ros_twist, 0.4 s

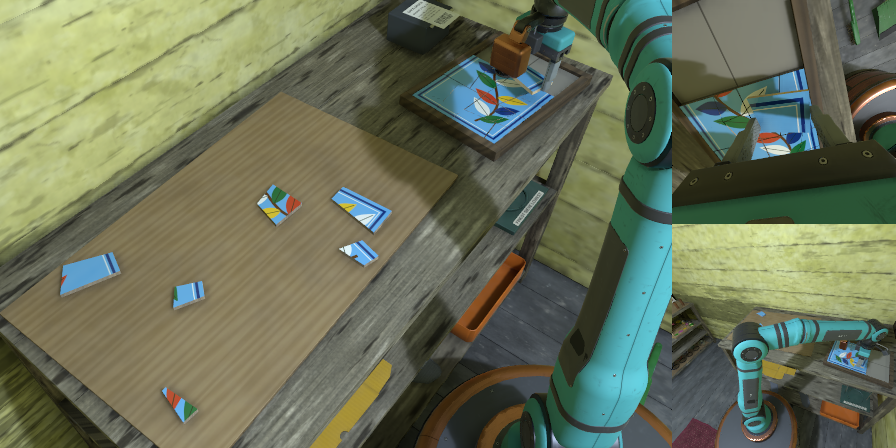R 537 -483 82, 0 1 -100, -100 5 0, 70. Camera 51 563 856, 47 -46 -76, -70 -72 0

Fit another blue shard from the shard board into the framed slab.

twist: {linear: {x: -0.011, y: -0.202, z: -0.040}, angular: {x: 0.00, y: 0.01, z: 0.26}}
gripper: {position: 0.065}
